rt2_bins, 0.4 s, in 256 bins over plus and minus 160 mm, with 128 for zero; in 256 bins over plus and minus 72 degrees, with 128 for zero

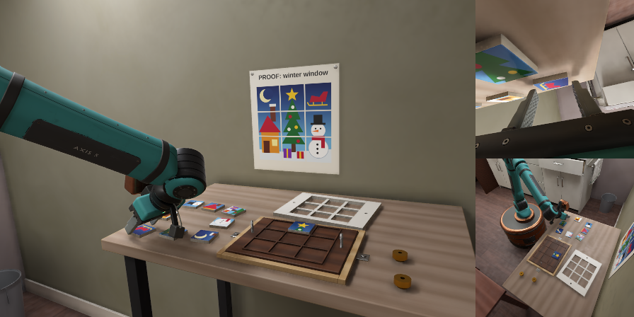R 705 -171 23, 22 73 -64, -96 28 0, 56. Camera 93 -699 326, 90 39 -20, 39 -92 -6

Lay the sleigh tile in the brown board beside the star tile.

0 128 128 127 128 128 128 125
